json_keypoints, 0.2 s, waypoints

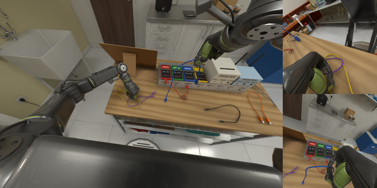R 418 -163 362, 6 17 -98, 93 -36 -1, 0, tips 18 36 106, 20 49 108, 7 45 63, -10 43 56, -22 42 51. L 426 122 13, -16 9 -98, 51 86 0, 0, tips 18 -36 106, 20 -48 108, 7 -45 64, -10 -43 57, -22 -41 52. Base. Head 7 57. Camera 93 8 603, 54 7 -84, 12 -99 0
{"right": {"points": [411.3, -183.5, 480.2, 409.0, -158.9, 362.4, 427.6, -166.1, 362.2], "thumb": [17.5, 35.7, 106.3], "index": [19.5, 49.2, 107.7], "middle": [6.9, 45.3, 62.7], "ring": [-9.9, 42.8, 56.1], "little": [-21.9, 42.0, 51.0]}, "left": {"points": [444.4, 111.4, 130.6, 430.6, 130.9, 12.5, 420.4, 113.7, 12.6], "thumb": [17.8, -35.8, 106.0], "index": [19.6, -48.4, 107.6], "middle": [6.7, -44.8, 63.6], "ring": [-10.5, -42.6, 56.5], "little": [-21.7, -41.4, 51.5]}, "base": [0.0, 0.0, 0.000], "head": [0.122, 0.991]}

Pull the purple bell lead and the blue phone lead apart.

{"right": {"points": [411.5, -183.2, 481.0, 409.1, -158.7, 363.1, 428.0, -166.1, 362.9], "thumb": [18.4, 40.9, 104.2], "index": [20.7, 43.6, 104.1], "middle": [6.9, 45.0, 62.7], "ring": [-10.4, 42.7, 55.9], "little": [-21.3, 41.2, 51.6]}, "left": {"points": [445.2, 111.5, 130.0, 431.5, 131.3, 12.0, 421.4, 114.1, 12.0], "thumb": [18.1, -39.9, 104.5], "index": [20.9, -43.2, 104.2], "middle": [6.6, -44.5, 64.1], "ring": [-10.7, -42.4, 56.4], "little": [-20.8, -40.5, 52.4]}, "base": [0.1, 0.4, 0.000]}
